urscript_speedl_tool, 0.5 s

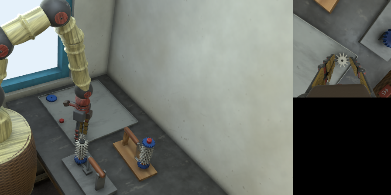R -115 1257 1234, 0 100 0, -28 -1 -96, 53. Base. Camera 1295, 11 62 78, 99 -17 0

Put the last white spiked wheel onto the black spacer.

speedl(in_tool([0.024, 0.044, -0.093, 0.00, 0.00, -0.50]), a=5)
rq_move(170)
set_base([0.000, 0.000, 0.000])
